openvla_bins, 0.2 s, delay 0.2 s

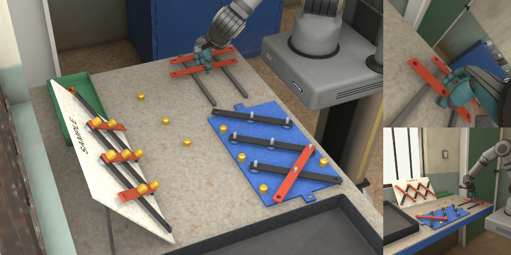R 33 -169 1414, -2 75 66, -39 -61 69, 32, tips 13 17 104, 20 61 105, 6 62 105. Base. Camera 830, 2 -75 -66

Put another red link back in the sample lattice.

129 128 128 128 128 128 81 128 130 128 128 126 128 128 124 128 128 128 128
